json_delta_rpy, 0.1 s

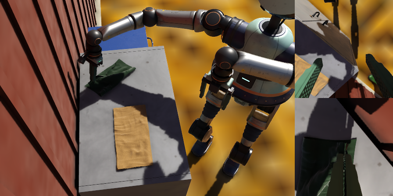R 465 -615 45, 25 -1 -97, -6 -100 0, 2. L 409 -41 273, 0 0 -100, 0 100 0, 80. Camera 1048 126 1178, -46 -33 -82, -58 81 0

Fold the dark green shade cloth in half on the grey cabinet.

{"right": {"position": {"x": -0.2, "y": 0.0, "z": -0.9}, "rotation": {"roll": -0.3, "pitch": -0.2, "yaw": 0.3}, "grip": 0.00}}
